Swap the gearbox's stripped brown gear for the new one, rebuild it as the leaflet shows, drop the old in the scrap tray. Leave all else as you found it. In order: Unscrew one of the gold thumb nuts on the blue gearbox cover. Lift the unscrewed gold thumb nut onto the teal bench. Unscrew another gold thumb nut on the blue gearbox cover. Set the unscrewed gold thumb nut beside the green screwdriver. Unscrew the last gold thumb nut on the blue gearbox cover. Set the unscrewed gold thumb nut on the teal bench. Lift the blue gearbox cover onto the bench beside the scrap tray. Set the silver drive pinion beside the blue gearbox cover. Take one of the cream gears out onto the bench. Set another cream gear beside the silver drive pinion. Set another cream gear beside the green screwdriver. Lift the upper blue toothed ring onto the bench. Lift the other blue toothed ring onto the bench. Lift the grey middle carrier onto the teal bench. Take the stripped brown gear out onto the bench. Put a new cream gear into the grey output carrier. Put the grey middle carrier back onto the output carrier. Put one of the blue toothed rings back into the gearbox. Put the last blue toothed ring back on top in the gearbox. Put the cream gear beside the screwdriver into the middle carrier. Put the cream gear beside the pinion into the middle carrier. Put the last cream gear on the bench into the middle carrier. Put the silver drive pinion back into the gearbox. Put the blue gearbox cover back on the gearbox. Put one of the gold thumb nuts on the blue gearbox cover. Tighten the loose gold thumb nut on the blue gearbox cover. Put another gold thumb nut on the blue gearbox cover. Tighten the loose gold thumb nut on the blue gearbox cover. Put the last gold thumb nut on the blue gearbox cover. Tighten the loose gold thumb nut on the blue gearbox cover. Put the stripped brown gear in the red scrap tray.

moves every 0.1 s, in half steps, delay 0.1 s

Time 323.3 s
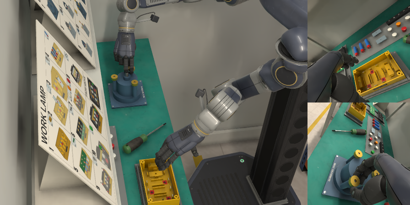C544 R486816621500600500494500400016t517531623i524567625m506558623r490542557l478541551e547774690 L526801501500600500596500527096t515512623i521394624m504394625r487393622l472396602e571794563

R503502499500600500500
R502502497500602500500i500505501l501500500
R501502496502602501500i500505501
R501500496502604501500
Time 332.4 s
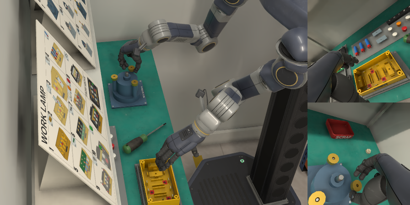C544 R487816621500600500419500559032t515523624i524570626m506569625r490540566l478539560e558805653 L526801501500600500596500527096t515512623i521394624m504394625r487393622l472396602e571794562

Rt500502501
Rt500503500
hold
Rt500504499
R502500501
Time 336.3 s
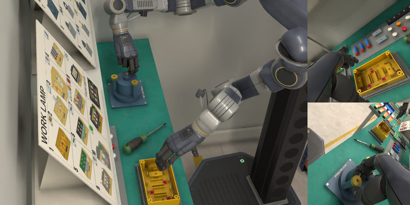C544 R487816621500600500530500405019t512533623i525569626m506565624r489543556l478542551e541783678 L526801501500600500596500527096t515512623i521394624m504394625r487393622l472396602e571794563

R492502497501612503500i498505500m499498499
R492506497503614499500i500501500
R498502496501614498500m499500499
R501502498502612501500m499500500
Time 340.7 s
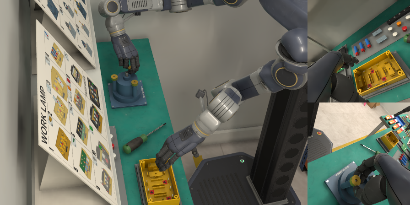C544 R486816620500600500554500416013t511536622i523568626m506560624r490543556l478542551e534778677 L526801500500600500596500527096t515512623i521394624m504394625r487393622l472396602e571794562

R504502505503596499500t501496501i500504500m500503500
R502502501503606499500t501497500m499501499
R498504499500612500500i500499500
R498502496500612500500i500498500
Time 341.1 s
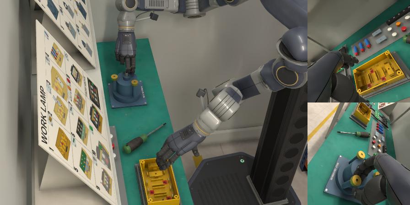C544 R487815621500600500502500400022t512532623i523572626m507565625r490543556l478542551e551787680 L527801501500600500596500527096t515512623i521394624m504394625r487393622l472396602e571794563

R501502496503612499500e570552460
R502502497503612499500
R501500498502612501500t500501500
R501500498500610500500t502502500i499502500
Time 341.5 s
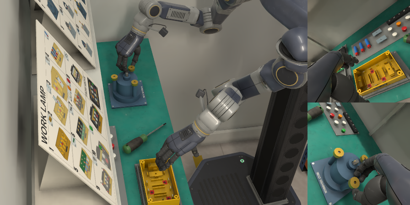C544 R486816621500600500420500439022t511529622i523569625m505563624r490543556l478542551e566799671 L526801501500600500596500527096t515512623i521394624m504394625r487393622l472396602e571794562

R499500497500610500500t502503500i499503500e489526440
R502502497503612499500
R503500495503612499500t505504500e430496468
R502498494502604501500t507505499i501500500
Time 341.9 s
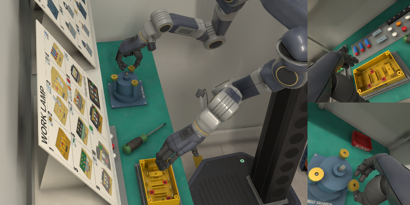C544 R486816622501600500402501518024t508528622i522571625m505563624r490543556l478542551e565805658 L526801501500600500596500527096t515512623i521394624m504394625r487393622l472396602e571794562

R498498492501566503500t508506499
R497498493501524503500t510507499
Rt511509499i500499500
Rt510511498
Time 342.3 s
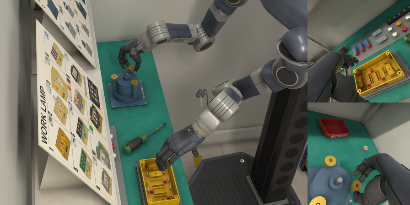C544 R487816621500600499422500562027t508526623i523571625m505563624r490543556l478542551e555804654 L526801500500600500596500527096t515512623i521394624m504394625r487393622l472396602e571794562

R497500501t509508500i500499500m501502502r500499502l500499502
Rt505500501i500495500m501499502r500497510l501497509
Rt502499501l501498508
R499500502500498500500t500499500i500495500m500498500
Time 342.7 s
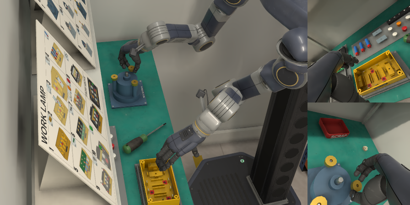C544 R487816621500600500422500562028t515524624i523570625m506565625r490541559l478540554e555804653 L527801500500600500596500527096t515512623i521394624m504394625r487393622l472396602e571794562

R500500500500492500500t499503500i500499500
R500500500500482500500t501516496i500495498m500494497r500500499l500500499
R502500501500470500500t503533489i499487495m499486493r500500497l500500498e522504514
R502500501500444500500t505546479i497480492m499480490l501500497
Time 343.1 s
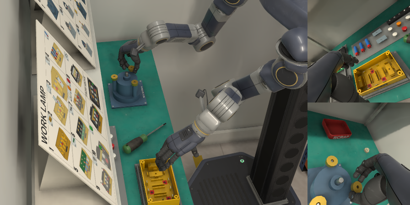C544 R486816621500600500418500557026t515523625i523565625m506562625r490540566l479539559e556804654 L526801500500600500596500527096t515512623i521394624m504394625r487393622l472396602e571794562

R499498504500412500500t505545477i497483493m499483491r500500497e560508525
R497498505500394500500t502544478m499482491r500500497l501501498
R497498505501390503500t499541480i499487495m497483491l500500498e536488548
R498498506499390504500t494535485i500489496m499487494r500500497l500500498
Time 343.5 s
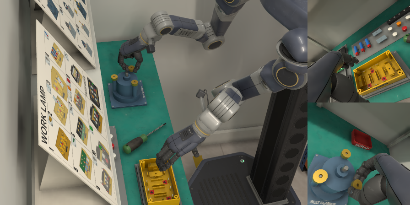C544 R487816620502600500401502512013t522529623i522557622m507557623r490540562l479539556e566805659 L527801500500600500596500527096t515512623i521394624m504394625r487393622l472396602e571794562

R498498506499390502500t490528488i500492497m500492496l500500498
R498498506500390500500t487521493i499496499m498495498r500501497l500501498
R497500508499390502500t485514496i500499500m499497499l500501498
R496500509497390501500t487509497i500500501m500498499r499501498l500501498
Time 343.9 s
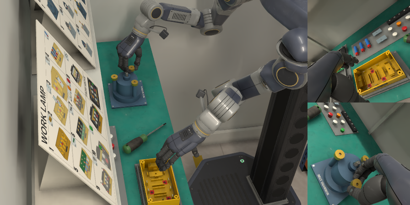C544 R487816620501600501431501427013t523530624i523559623m506557624r491540559l479540553e564797674 L527801500500600500596500527096t515512623i521394624m504394625r487393622l472396602e571794562

R493500510497390501500t490506498i500501500m500498499r499501498
R493500507499388502500t493503499i500501500m500498499l500501499
R498502503500388500500t499503499i499494498m500497499r500502499e401434497
R502500504500418500500t504508498m500496498
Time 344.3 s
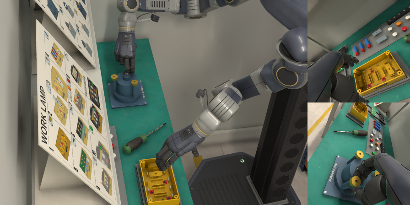C544 R486816621500600500507500400015t512533623i524567625m506559624r490541556l478541551e546785680 L526801501500600500596500527096t515512623i521394624m504394625r487393622l472396602e571794562

R504500505501462498500t505515495i498488497m500494497r500501500
Rt504516494i498486496m499493496
Rt503514495m499493497
R506500506502498501500i499485496m499493497
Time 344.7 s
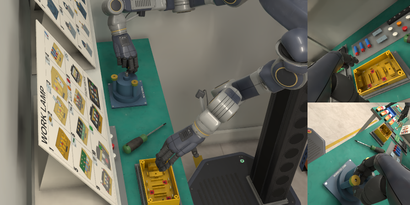C544 R486816620500600499542499409011t513536622i523568625m506557623r490543556l478542551e537779678 L526801500500600500596500527096t515512623i521394624m504394625r487393622l472396602e571794562

R506500506502500501500t502506498i499493498m500497499
R506500506503506499500t501499500i499500500m501501500
R506500506503518499500t501498500i499502500m501503500
R504500505500532500500t501497500i500503500m501504500
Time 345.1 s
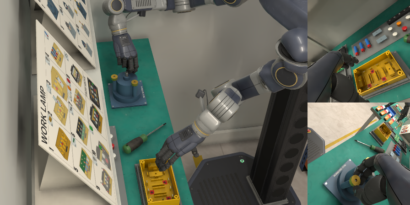C544 R486816620500600500541500409011t512536622i523568625m505557623r490542556l478542551e538779679 L526801500500600500596500527096t515512623i521394624m504394625r487393622l472396602e571794562

R505500503500558500500t501496500i500504500m500504500
R506502502501588498500m500502500e573542510
R503502499501604498500i500502500m500501500
R502502497502610501500i501500500
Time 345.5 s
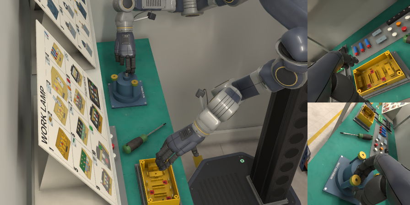C544 R487816621500600500499500400020t513532622i523572625m506562624r490542556l478542551e549785681 L526801501500600500596500527096t515512623i521394624m504394625r487393622l472396602e571794563

R501502496502612501500
R499500497500612500500
R499500497500610500500i499502501
R502500497502610501500
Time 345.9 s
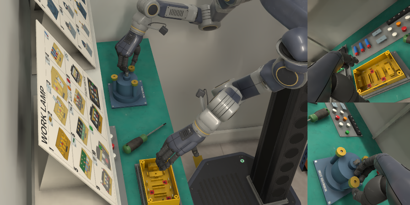C544 R486816621500600500426500433021t512530622i524571625m506562624r490542556l478542551e565798674 L526801501500600500596500527096t515512623i521394624m504394625r487393622l472396602e571794562

R503500495503612499500t502503500e498532434
R503502495501612498500
R501502496500612500500t505504500e440502460
R501500496502610501500t507506500i500498500
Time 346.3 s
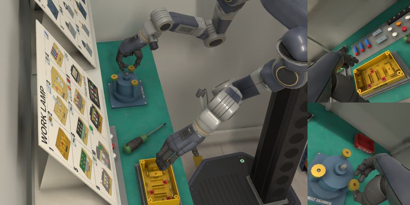C544 R486816622501600500400501510024t509528622i523572626m506562624r490542556l478542551e566805660 L526801501500600500596500527096t515512623i521394624m504394625r487393622l472396602e571794562

R499498494502582501500t509507500
R498498492502538501500t510509499
Rt511510498i500499500
R497500501t510512497
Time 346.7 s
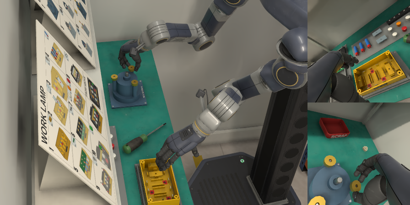C544 R487816621500600500422500562026t509525624i523570626m506562624r490542556l478542551e554803654 L526801500500600500596500527096t515512623i521394624m504394625r487393622l472396602e571794562

Rt508513497
Rt504503500i501493500m500500502r500498510l501497508
Rt500500501
R498500503500498500500t499501500i500498499m500502501
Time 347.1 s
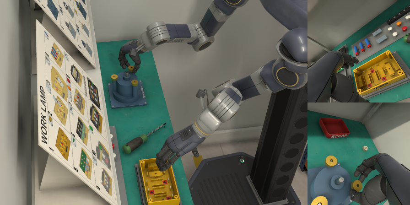C544 R487816620500600500422500562025t516526624i523570626m506562624r490542556l478542551e554803654 L527801500500600500596500527096t515512623i521394624m504394625r487393622l472396602e571794562

R499502502500494500500t500515497i499495498m500496498r500500501l500500501
R502502501500486500500t502531489i498489495m499489494r500500497l500501498
R502500501500466500500t504544480i498481493m499482491l501500497e526504515
R498500506500444500500t504544478i498484493m499485492r500500497l501500497
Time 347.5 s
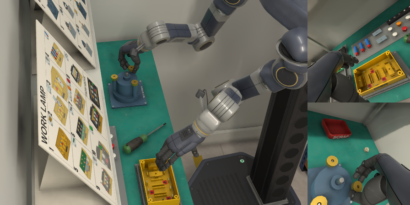C544 R487816620500600500418500558019t516526624i523560624m506559623r490540565l479539558e555804654 L526801500500600500596500527096t515512623i521394624m504394625r487393622l472396602e571794562

R497500508500416500500t503541480i498487495m499484492r500500497l501501498e559506527
R497500508502398501500t500539482m499485493l500500498e557500538
R497498508501390503500t496533485i498490496m500488494r500500497l500500498e538486552
R496498509499388502500t491525490i499493498m502492497l500500498
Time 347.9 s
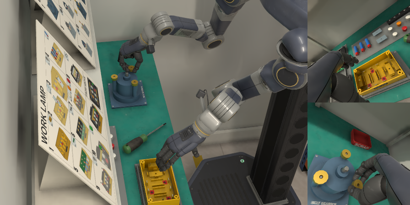C544 R487816620501600500400501504009t525532623i523557623m504556622r490540561l479540555e566805660 L527801500500600500596500527096t515512623i521394624m504394625r487393622l472396602e571794562

R496498509499390502500t486517494i499496499m502496499r500501497l500501498
R496500509499390502500t484511497i500499500m501499500l500501498
R495500511499390502500t485507498i500501500m501500500r500501498
R492500512499390502500t488505498i500502500m501501500l500501499
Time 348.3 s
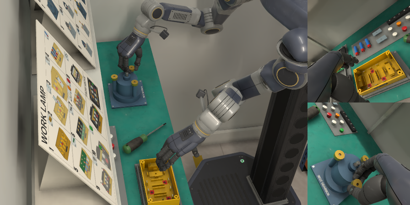C544 R488816620501600500430501428013t524531624i523559624m506558624r490541558l479540552e564797675 L527801500500600500596500527096t515512623i521394624m504394625r487393622l472396602e571794562

R491500511499390502500t491503499i500501500r499501499
R493500507499388502500t493504499i499497500m500497499
R501500503500388500500t500507498i498490497m500496498e402436495
R503500502500402500500t504516494i498487496m499494497r500501500
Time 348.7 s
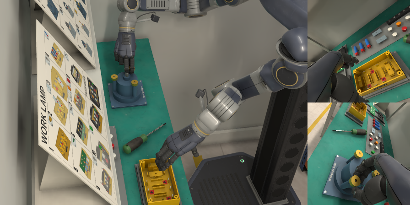C544 R486816621500600500505500400015t513533623i524567626m507559624r490542557l478541551e547784681 L526801501500600500596500527096t515512623i521394624m504394625r487393622l472396602e571794562

R504500505500442500500
Rm499494497r500501499
Rt504513496i498485496m500495498l500501500
Rt504514496
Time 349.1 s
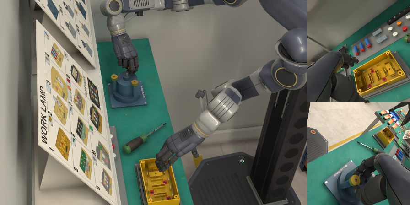C544 R486816620500600499548499412010t513537621i524567625m506557623r490543557l478541551e536777678 L526801500500600500596500527096t515512623i521394624m504394625r487393622l472396602e571794562

Rt503510497i499489497
R506500506503502499500t501502499i500497499m500499499l500499500
R506500506503514499500t500499500i500501500m500501500r500500501
R506500506501534498500t500497500i500502500m500502500
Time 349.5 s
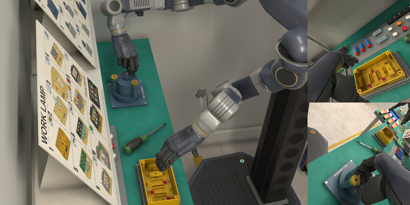C544 R486816620500600500546500411011t512537622i524568626m506558623r490543556l478542551e536777678 L526801500500600500596500527096t515512623i521394624m504394625r487393622l472396602e571794562

R506500506500558500500t501496500i500503500m500503500e549528516
R505502503502584501500i500503500e573540517
R504502501503602499500r500500499
R501502498501610498500m499500499
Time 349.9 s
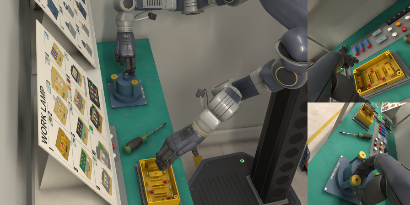C544 R487816621500600500497500400019t513533622i524571625m506562623r490543557l478541551e546783682 L526801501500600500596500527096t515512623i521394624m504394625r487393622l472396602e571794563

R499502497500612500500i500502500
R499502497502612501500
R499502497502610501500i500503500
R502500497500610500500
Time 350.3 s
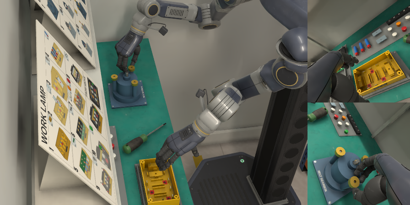C544 R486816621500600500424500435020t511531622i524571625m505562622r490543556l478541551e563795676 L526801501500600500596500527096t515512623i521394624m504394625r487393622l472396602e571794562

R503500495500610500500i499503501
R502500494502612501500e480524439
R502500494503612499500t505503500
R502500494502610501500t507504499i500498500e426496460
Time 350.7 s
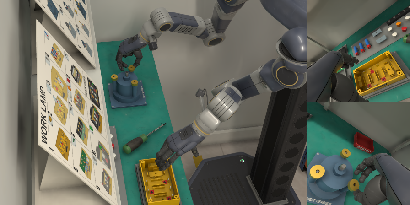C544 R486816622500600500401500512024t507529622i523574626m505562622r490543556l478541551e566804662 L526801501500600500596500527096t515512623i521394624m504394625r487393622l472396602e571794562

R503500492502596501500t509505499i501496500
R500498493502556501500t511507499
R497498493502520501500t512508499
Rt512510498
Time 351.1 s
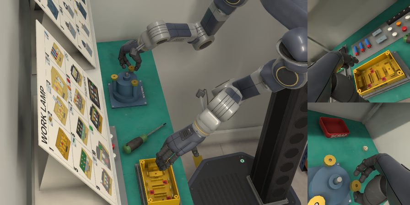C544 R487816621500600500422500562025t508526623i524571626m505562622r490543556l478541551e554803655 L526801500500600500596500527096t515512623i521394624m504394625r487393622l472396602e571794562

Rt511512497
Rt509502501i499495500m501502503r500497510l501498508
R496500502500500500500t503499501i499493500m501501503
R496500502500498500500t499498501i500493499l501499507
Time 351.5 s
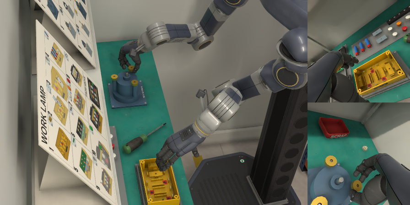C544 R487816621500600500422500563026t517524624i524568626m506563624r490540561l478539555e553803655 L527801500500600500596500527096t515512623i521394624m504394625r487393622l472396602e571794562

R499500502500494500500t499510498i499496498m500498499r500501502l501500502
R502500501500490500500t501527492i499490496m500491495r500501498l501501498
R502502501500470500500t504543482i497484493m499484491r500500497
R499500504500446500500t504545478i498483493m499484491r500500497l501500497e542506523
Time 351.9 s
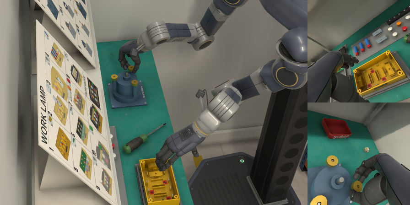C544 R487816620500600500418500557017t517527624i523558623m506559623r490541565l479539558e554803655 L526801500500600500596500527096t515512623i521394624m504394625r487393622l472396602e571794562

R497500508500422500500t504544478i498486494m499484492r500500497l500500498
R497498508500400500500t501542479i498485494r500500497l500500498e558500539
R497498508501392503500t497537482i498487495m501487494r500500497l500500498e542486552
R494498508501390503500t492529487i498490496m502491496r500500497l500501498
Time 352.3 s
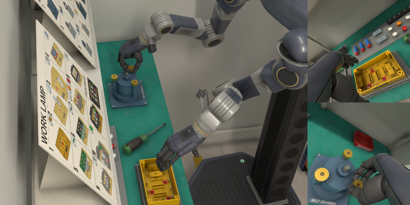C544 R487816620501600500400501497007t526534622i523557623m503555622r490540561l479540555e565804661 L527801500500600500596500527096t515512623i521394624m504394625r487393622l472396602e571794562

R494498508499388502500t486520492i499493497m502496498l500501498
R496498509499388502500t482512496i499497499m502499500r500501497l500501498
R496498509499390502500t482506498i500499500m502502501l500501498
R493500510499390502500t484503499i500501500m501502501r500501498l500501498
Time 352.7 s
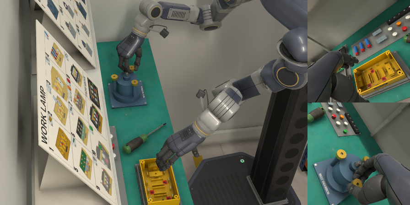C544 R488816620501600500435501424011t526533623i524559624m505558623r490541558l478541553e564796676 L527801500500600500596500527096t515512623i521394624m504394625r487393622l472396602e571794562

R491500511499390502500t488502499i500501500m501501500r500501499
R492500509499390502500t491503499
R498500503500388500500t498505499i498491498m500498499r499502500
R503500502500392500500t504513496m499495498l500500501e407440481
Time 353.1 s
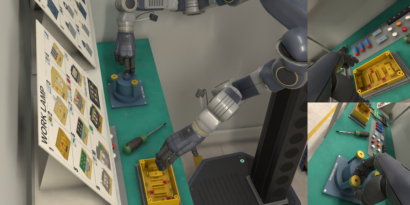C544 R486816621500600500511500401015t512533623i525568625m506559623r490542557l478542551e548784682 L526801501500600500596500527096t515512623i521394624m504394625r487393622l472396602e571794562

R505500503500428500500t505520492i497483495m499492496
R503500507t505517493m500493497
Rt504517494i498482495m500493498r500500499l500500499
Rt504515495
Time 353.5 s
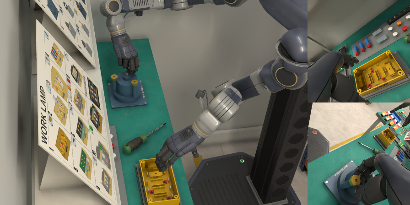C544 R486816620500600499550499413010t513537622i524567626m506557622r489543557l478542552e535776679 L526801500500600500596500527096t515512623i521394624m504394625r487393622l472396602e571794562

Rt504512496i498485496m500495498
R504500508503502499500t502504499i499495499m500498499l500500501
R504502508503508499500t500499500i499501500m500501500r500500501
R504502508500528500500t501498500i500502500m500502500
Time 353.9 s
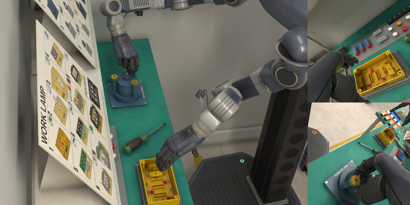C544 R486816620500600500548500412011t512537622i524568626m506558623r490543556l478542551e535776679 L526801500500600500596500527096t515512623i521394624m504394625r487393622l472396602e571794562

R503502507500554500500t501497500i500503500m500503500
R504502505503580499500t501496500i500504500m500503499e569538519
R503502502503600499500
R503502499500610500500
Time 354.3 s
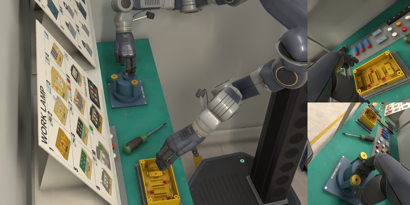C544 R486816621500600500504500400019t512533622i524571626m506562623r490543557l477542552e545781682 L526801501500600500596500527096t515512623i521394624m504394625r487393622l472396602e571794563

R501502496500612500500i499502500
R501502496502610501500i499503500e568552470
R499502497502610501500
R499502497500612500500
